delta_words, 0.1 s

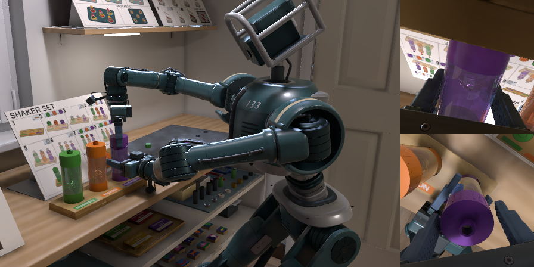R -264 395 1269, 0 100 0, -23 0 97, 72. L -274 467 1276, -80 0 60, -60 1 -80, 56. Base. Camera 558, 0 28 96, 100 -1 0

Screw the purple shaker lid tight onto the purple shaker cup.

R away 1 ccw 27 L right 0 close 10 B500500500
